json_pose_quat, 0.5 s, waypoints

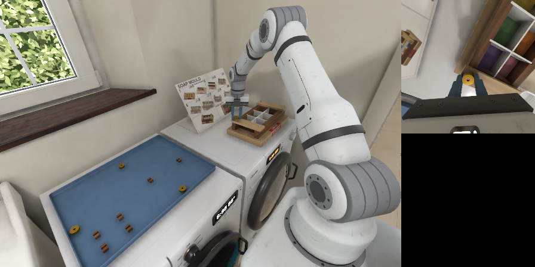R 568 -375 959, 0 1 -100, -84 -55 0, 26. Base. Camera 78 351 1424, 61 -57 -54, -71 -70 -7
{"arm": {"position": [0.568, -0.375, 0.959], "rotation": [0.003, -0.880, 0.476, 0.002], "gripper": 0.026}, "base": [0.000, 0.000, 0.000]}

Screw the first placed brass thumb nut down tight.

{"arm": {"position": [0.567, -0.375, 0.959], "rotation": [-0.004, -0.490, 0.871, 0.004], "gripper": 0.000}}
